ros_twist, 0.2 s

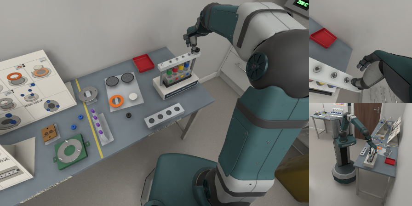R 646 162 1005, 5 -12 -99, 91 42 0, 36, tips 16 21 124, 24 72 125, 6 72 125. Base. Camera 7 190 1462, 51 13 -85, 25 -97 0

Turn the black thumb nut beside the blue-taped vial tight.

twist: {linear: {x: -0.002, y: -0.001, z: -0.010}, angular: {x: 0.01, y: 0.00, z: 0.02}}
gripper: {position: 0.035}
thumb: {thumb_x: -0.014, thumb_y: -0.008, thumb_z: 0.003}
index: {index_x: 0.000, index_y: 0.000, index_z: 0.000}
middle: {middle_x: 0.000, middle_y: 0.000, middle_z: 0.000}
cmd_vel: {linear: {x: 0.000, y: 0.000}, angular: {z: 0.00}}
